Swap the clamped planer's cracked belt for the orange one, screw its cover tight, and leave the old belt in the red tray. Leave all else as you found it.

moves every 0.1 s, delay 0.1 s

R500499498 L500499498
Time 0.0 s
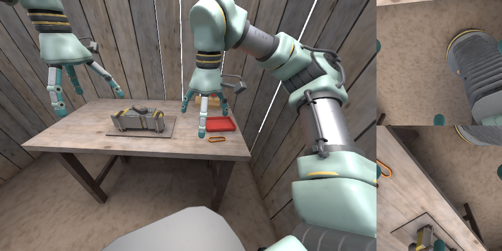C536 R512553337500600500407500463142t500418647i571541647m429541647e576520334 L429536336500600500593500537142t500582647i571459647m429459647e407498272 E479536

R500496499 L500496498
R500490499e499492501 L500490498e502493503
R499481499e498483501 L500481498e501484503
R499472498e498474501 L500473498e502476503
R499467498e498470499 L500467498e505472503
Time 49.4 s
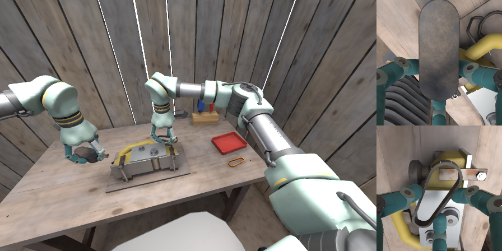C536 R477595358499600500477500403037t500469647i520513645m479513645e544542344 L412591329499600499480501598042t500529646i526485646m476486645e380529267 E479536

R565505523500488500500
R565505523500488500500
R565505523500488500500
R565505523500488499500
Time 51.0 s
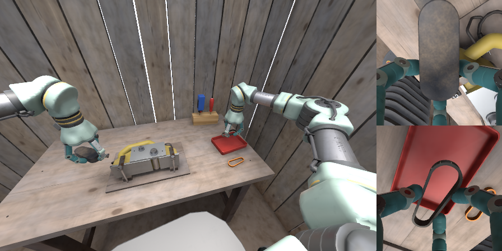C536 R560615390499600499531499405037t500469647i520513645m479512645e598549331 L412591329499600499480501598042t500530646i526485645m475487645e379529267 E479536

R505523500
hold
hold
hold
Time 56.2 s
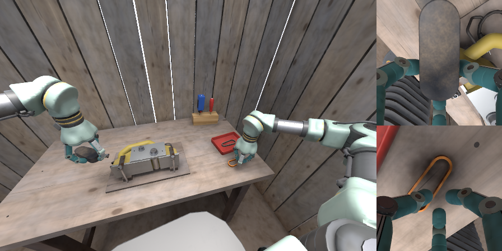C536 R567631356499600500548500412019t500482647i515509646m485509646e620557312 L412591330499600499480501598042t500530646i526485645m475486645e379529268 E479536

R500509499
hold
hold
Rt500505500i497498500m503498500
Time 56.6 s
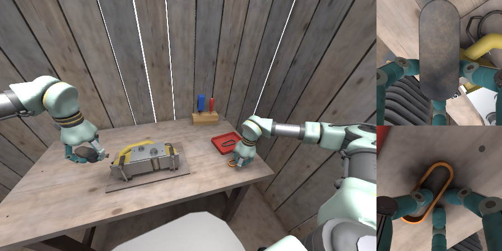C536 R567635356499600500548500412019t500482647i515509646m485509646e619558312 L412591330499600499480501598042t500530646i526485645m475486645e379529268 E479536

Ri496498500m504498500
Rt500506500i496498500m504498500
Rt500506500i496497500m504498500
Rt500506500i496497500m504498500
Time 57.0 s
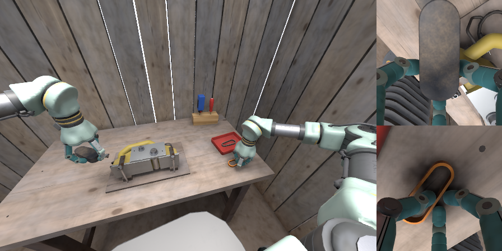C536 R567635356499600500548500412011t500487647i512507646m488507647e620558312 L412591330499600499480501598042t500530646i526485645m475486645e379529268 E479536

Rt500504500i496497500m504497500
Rt500500499i497498500m500499500
Rt500505497i495497497m505497497
Rt500509495i492495494m508495494
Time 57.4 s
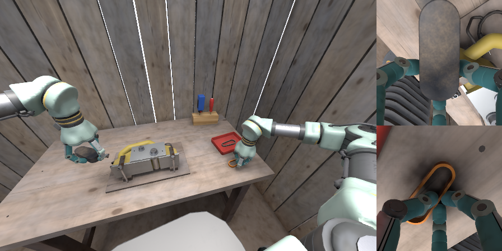C536 R567635356499600500548500412006t500489648i509506648m490506647e620558312 L412591330499600499480501598042t500530646i526485645m475486645e379529268 E479536

Rt500512494i490494493m511493493 Lt501470485i466526474m528516485
Rm509493494
Rt500510495i493493495m508493495
Ri492493495m509493495
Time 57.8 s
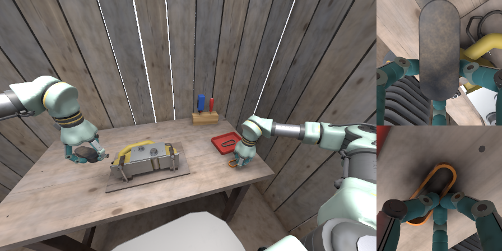C536 R567635356499600500548500412002t500492646i507506646m493506645e620558312 L412591330499600499480501598042t500530646i526485645m475486645e379529268 E479536

hold
hold
R499486499
R497472499
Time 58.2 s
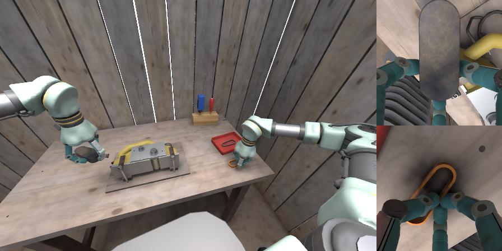C536 R567635356499600500548500412001t500492646i507506646m493506646e620558312 L412591330499600499480501598042t500530646i526485645m475486645e379529268 E479536

R489455499
R480446499500498500500
R468446499500488500500
R459452499500477500500
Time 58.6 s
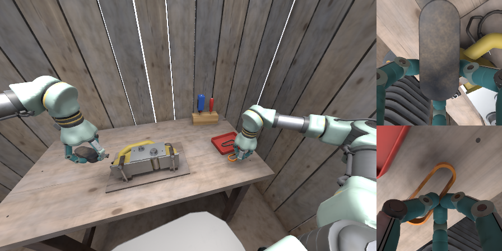C536 R563621356499600500549501413001t500492646i507506646m493506646e619555312 L412590330499600499480501598042t500530646i526485645m475486645e379529268 E479536

R450461498500465499500e469479531
R444468499500458499500e461478535
R439474499500456500500e454479537
R435479499500457500500e450480536
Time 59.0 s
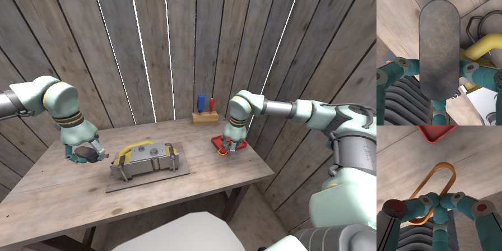C536 R546608356500600500580500439001t500492646i507506646m493506646e610548321 L412591330499600499480501598042t500530646i526485645m475486645e379529268 E479536

R433481498500458500500e445483535
R433483498500459500500e442483532
R433483499500459500500
R433483499500459501500
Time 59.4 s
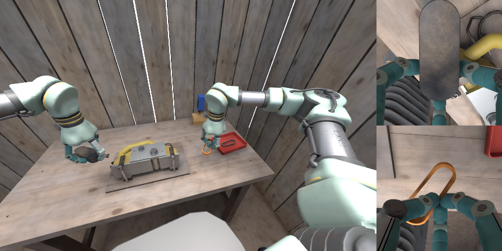C536 R524602356500600500599500485001t500492646i507506646m493506646e593542333 L412591329499600499480501598042t500530646i526485645m475486645e379529267 E479536

R433484499500459501500
R433483499500459501500
R433483499500459500500
R433483498500459500500
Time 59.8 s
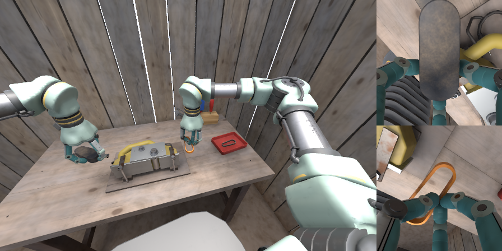C536 R501597356500600499594500534001t500492646i507506646m493506646e572536340 L412591329499600499480501598042t500530646i526485645m475486645e379529267 E479536

R433484498500458500500
R434485499500457501500
R437488499500455501500
R441492499500455501500
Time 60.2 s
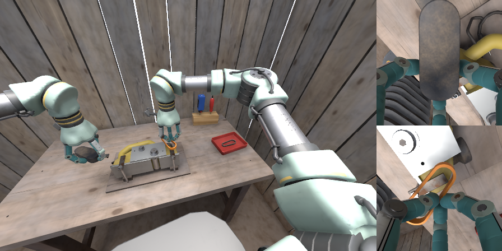C536 R478592356501600499566500575001t500492646i507506646m493506646e549530342 L412591329499600499480501598042t500530646i526485645m475486645e380529267 E479536

R445499499501460501500
R450506499501469501500
R463516499500482501500
R477521499500492500500
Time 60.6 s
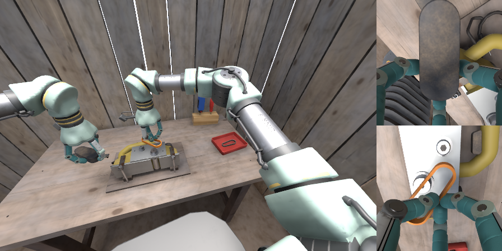C536 R459592356501600500528500596001t500492646i507506646m493506646e529529339 L412591329499600499480501598042t500530646i526485645m475486645e380529267 E479536

R490516499
R497508499
R501501499501500501500
R502499499
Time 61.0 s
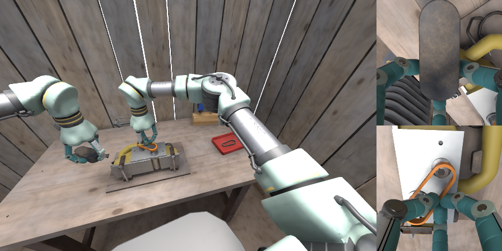C536 R454598355501600499524500597001t500492646i507506646m493506646e522533338 L412591329499600499480501598042t500530646i526485645m475486645e380529267 E479536

hold
R502500499
R502506499498500501500
R503512499496500501500
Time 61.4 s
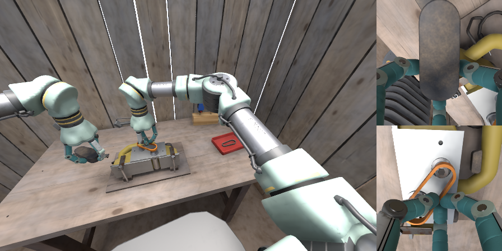C536 R454598356500600500524500597001t500492646i507506646m493506646e523533338 L412591329499600499480501598042t500530646i526485645m475486645e380529267 E479536

R503515499496500501500
R502514499t500507497i494495496m506495496
R502508499t500502499i498498499m502498499
Rt500499500i501500500m499500500 Lt501470485i466527474m527516486
